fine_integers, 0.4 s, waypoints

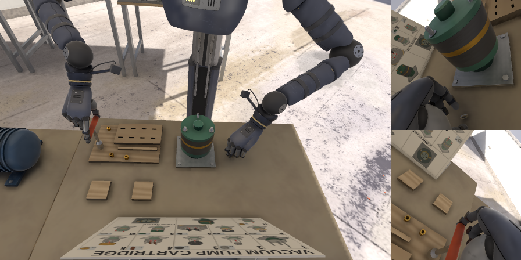R 489 -252 963, -2 -3 -100, 97 23 -3, 62, tips 14 -8 124, 15 95 126, 6 45 63, -10 43 56, -22 42 51. L 386 212 872, 1 -1 -100, -77 64 -1, 15, tips 15 -26 124, 15 -68 126, 7 -43 74, -10 -40 67, -21 -39 60. Base. Camera 865 143 1490, -65 -11 -75, -23 97 6
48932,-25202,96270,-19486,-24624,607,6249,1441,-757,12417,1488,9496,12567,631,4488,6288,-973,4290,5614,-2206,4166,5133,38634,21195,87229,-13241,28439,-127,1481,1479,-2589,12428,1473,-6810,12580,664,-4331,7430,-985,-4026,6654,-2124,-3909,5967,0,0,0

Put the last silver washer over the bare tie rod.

48933,-25186,96178,-19489,-24626,607,4755,1418,254,12623,1524,8463,12730,632,4490,6279,-988,4227,5576,-2151,4091,5145,38580,21348,86825,-13245,28428,-122,1460,1463,-2568,12473,1447,-6745,12577,658,-4335,7438,-991,-4021,6679,-2103,-3910,5969,5,0,0
